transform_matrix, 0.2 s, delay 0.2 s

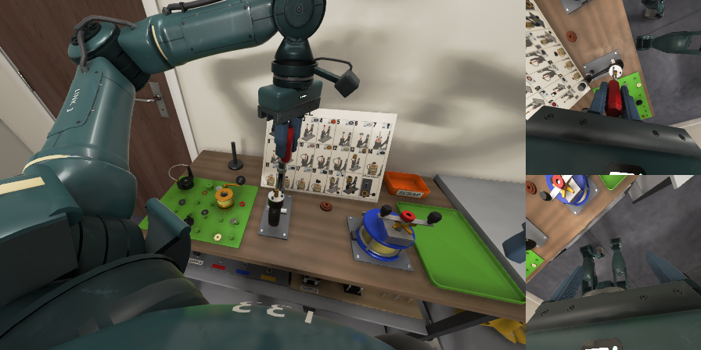R 317 -154 317, 0 0 -100, 0 -100 0, 110. L 381 205 286, 0 0 -100, -98 19 0, 23. Base. Head 37 40. Camera 97 51 482, 61 46 -64, 60 -80 0
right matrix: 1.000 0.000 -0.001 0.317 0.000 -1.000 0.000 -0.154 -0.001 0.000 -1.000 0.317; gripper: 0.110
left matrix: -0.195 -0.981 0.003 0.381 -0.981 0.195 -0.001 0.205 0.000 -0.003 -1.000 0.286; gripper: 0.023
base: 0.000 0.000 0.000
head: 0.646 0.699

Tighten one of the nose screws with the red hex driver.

right matrix: 1.000 0.000 0.000 0.317 0.000 -1.000 0.000 -0.154 0.000 0.000 -1.000 0.317
left matrix: 0.630 -0.777 0.001 0.381 -0.777 -0.630 -0.004 0.205 0.004 0.001 -1.000 0.287; gripper: 0.000
head: 0.643 0.700
